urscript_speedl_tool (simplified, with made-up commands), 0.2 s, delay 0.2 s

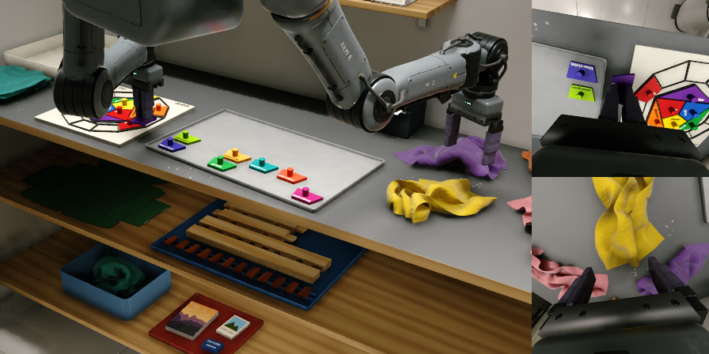R 434 644 1376, 0 100 0, -54 0 84, 94. L -286 693 1664, 0 100 1, -81 -1 58, 13. Base. Camera 768, 1 46 89, 100 -2 0

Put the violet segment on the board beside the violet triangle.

right: speedl(in_tool([0.000, 0.000, 0.000, 0.00, 0.00, 0.00]), a=5)
right: rq_move(0)
left: speedl(in_tool([0.008, 0.079, 0.002, 0.01, 0.00, -0.75]), a=5)
left: rq_move(255)
set_base([0.000, 0.000, 0.00])
